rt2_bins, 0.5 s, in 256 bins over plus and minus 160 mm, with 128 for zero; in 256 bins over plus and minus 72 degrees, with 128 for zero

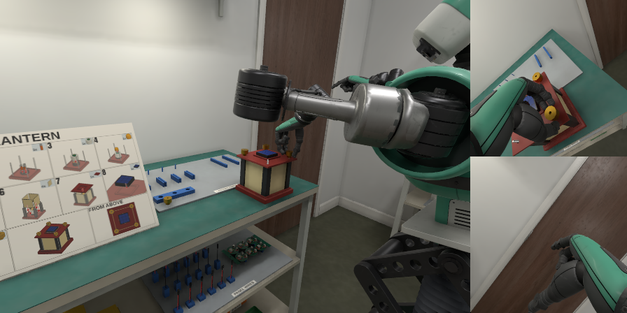R 564 -382 330, 65 0 -76, 76 -1 65, 72, tips 16 -12 123, 15 106 123, 6 44 74, -10 40 66, -21 39 59. L 473 54 157, -1 -1 -100, -100 1 1, 28, tips 15 -25 124, 23 -68 125, 6 -68 125, -10 -40 65, -21 -39 58. Base. Camera -97 763 416, 74 -60 -30, -62 -78 4

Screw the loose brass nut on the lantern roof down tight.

0 128 128 128 128 128 128 65 128 128 128 128 128 128 128 128 128 128 128 128 128 128 128 128 128 128 128 128 171 201 129 128 128 128 134 128 128 133 129 128 128 128 128 128 128 128 128 128
